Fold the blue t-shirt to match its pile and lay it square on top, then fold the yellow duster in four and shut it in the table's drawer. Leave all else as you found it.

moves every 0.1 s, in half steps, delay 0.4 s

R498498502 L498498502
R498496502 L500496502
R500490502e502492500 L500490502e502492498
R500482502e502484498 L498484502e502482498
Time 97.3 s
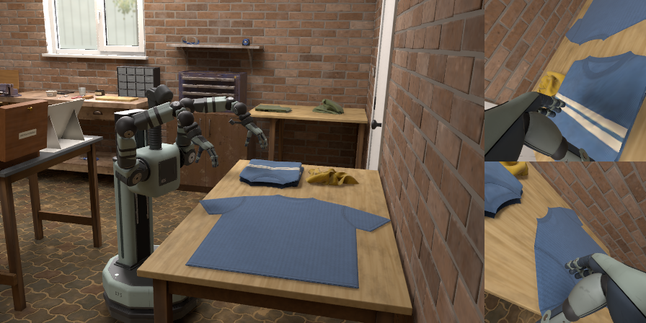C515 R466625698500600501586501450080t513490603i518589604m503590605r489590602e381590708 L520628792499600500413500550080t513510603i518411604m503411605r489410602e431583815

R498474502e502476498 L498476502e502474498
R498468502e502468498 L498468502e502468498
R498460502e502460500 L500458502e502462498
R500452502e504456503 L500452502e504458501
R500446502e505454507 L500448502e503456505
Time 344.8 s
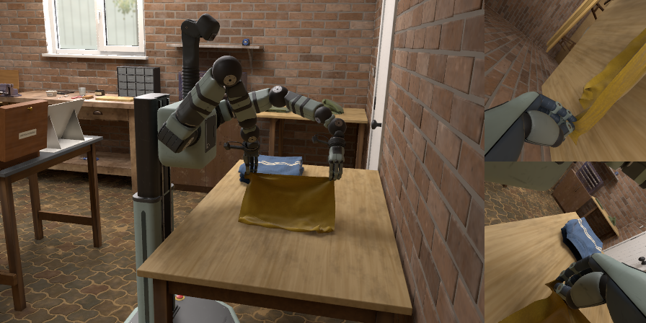C515 R510621657500600500513500599000t515539601i518549605m503544604r489543602e489522589 L589622647500600497513503599000t512459601i519452606m503455604r490460602e540555717

R509448528500504500500 L506448520498502500500
R508450530 L506450523498502500500
R508452532500502500500 L507450526500504500500
R508454532500502500500 L507452526
R506456532500504500500 L505454525500502500500
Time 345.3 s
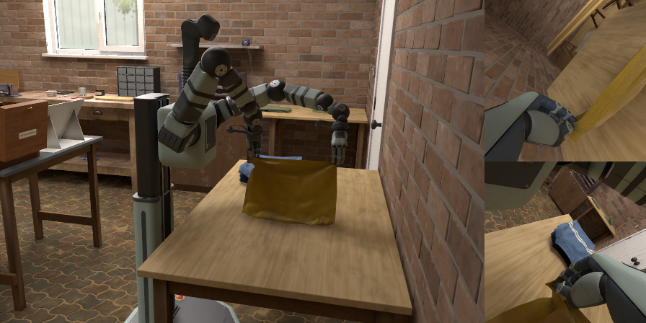C515 R513607663500600500515500599000t515539601i518549605m503544604r489543602e481516591 L591607651499600496515504599000t512459601i519452606m503455604r490460602e538549717

R506458532 L503458525500502500500
R506458534 L503458525500504500500
R506462532502502500500 L503462525
R505466529 L503464525500502500500
R504466531500502498500 L503466525
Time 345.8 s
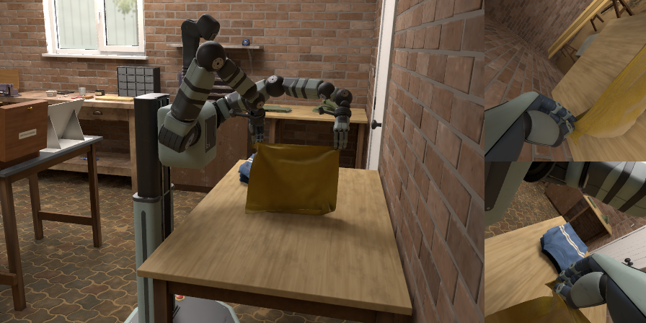C515 R516594671500600499518501598000t515540601i518549605m503544604r489543602e477512596 L594594657499600495518505598000t512459601i519452606m503455604r490460602e536545718

R504468531 L501468527500502500500
R504472533500502500500 L501472529
R504474531r500499500 L503474527500502500500
R505476529500502500500 L503476525
R505478527 L502478523500502500500
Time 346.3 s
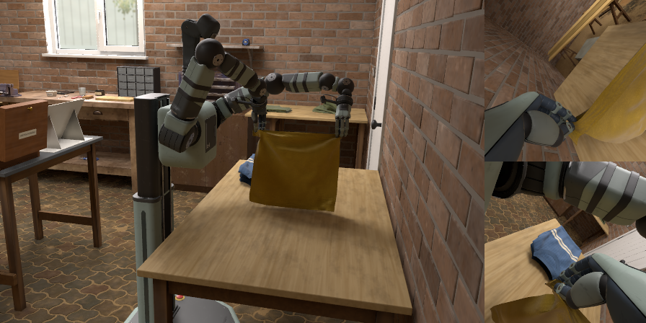C515 R518584680500600500520500598000t515540601i518549605m503544604r489543602e475510602 L595584664499600495520505598000t512459601i519452606m503455604r490460602e535542718

R503480527502502498500 L502478523
R501482525 L500482522e505512483
R502484521500502500500 L498484520e506512481
R502486519 L499486514502502500500e507514485
R499490514 L498490512e506512489
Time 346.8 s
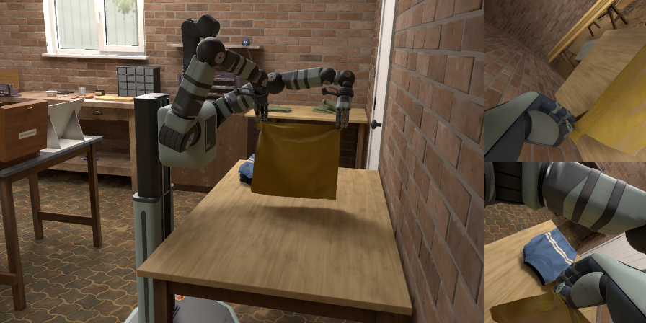C515 R520577689500600499521501598000t515540601i518549605m503544604r489542602e476510608 L597577671499600495522506597000t512459601i519452606m503455605r490460602e535542718

R499494506 Le504508491
hold
hold
hold
hold
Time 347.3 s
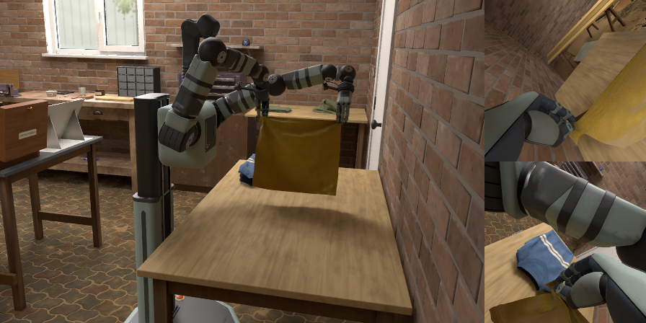C515 R521574695500600500523500597000t515540601i518549605m503544604r489542602e477510612 L598574677498600495523505597000t512459601i519452606m503455605r490460602e536544716

hold
R497500495 L494500497
hold
hold
hold
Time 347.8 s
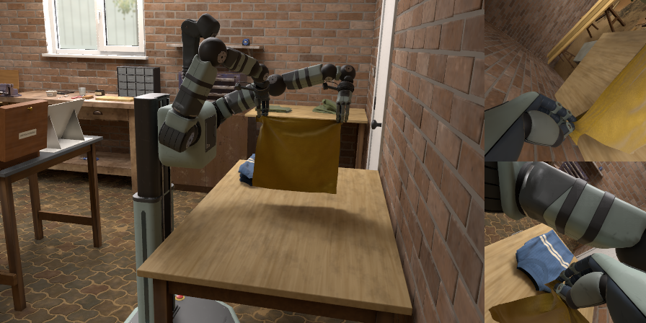C515 R521573695500600500523500597000t515540601i518549605m503544604r489542602e477510613 L598573677498600495523505597000t512459601i519452606m503455605r490460602e536544715

L494498499498500500500
R498498500
hold
hold
hold
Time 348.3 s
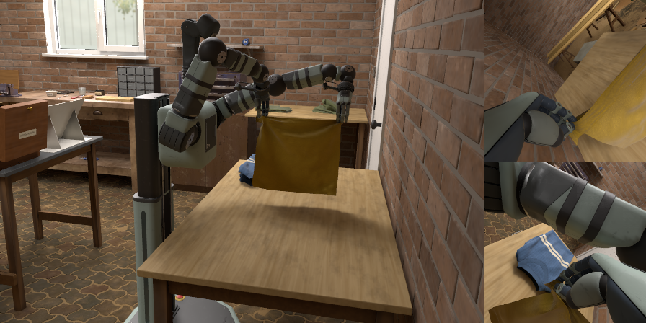C515 R521574694500600500523500597000t515540601i518549605m503544604r489542602e477510612 L598574677498600495523505597000t512459601i519452606m503455605r490460602e536544715

hold
hold
hold
hold
hold
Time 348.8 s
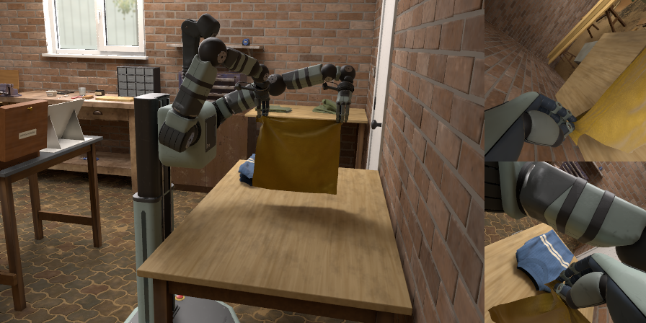C515 R521574695500600500523500597000t515540601i518549605m503544604r489542602e477510612 L598573677499600494523506597000t512459601i519452606m503455605r490460602e536544716

hold
hold
hold
hold
hold
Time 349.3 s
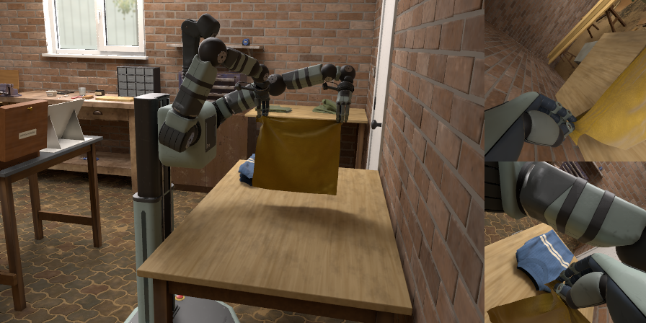C515 R521574695500600500523500597000t515540601i518549605m503544604r489542602e477510612 L598573677499600494523506597000t512459601i519452606m503455605r490460602e536544716

hold
hold
hold
hold
hold
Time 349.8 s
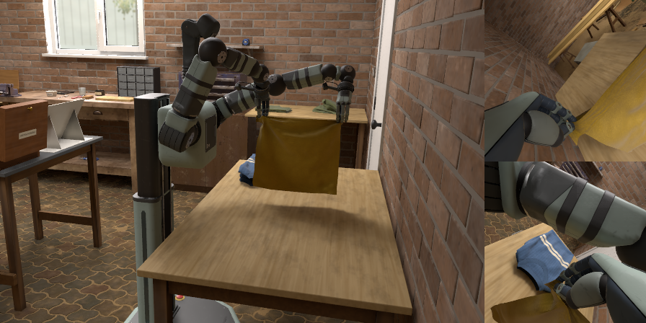C515 R521574695500600500523500597000t515540601i518549605m503544604r489542602e477510612 L598573677499600494523506597000t512459601i519452606m503455605r490460602e536544716

hold
hold
R496506497 L496506499
R496512497 L496514497
R499518496 L496518497
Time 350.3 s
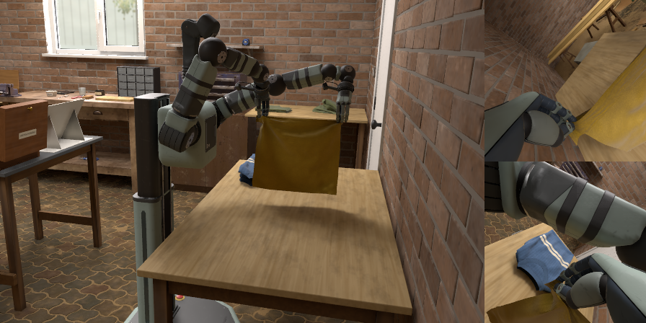C515 R521574695500600500523500597000t515540601i518549605m503544604r489542602e477510612 L598573677499600494523506597000t512459601i519452606m503455605r490460602e536544716

R497520495 L494520497
R497520495 L495520495
R497520493 L495520493
R496520491 L496520491
R496520489 L496522489
R498520487 L496520489
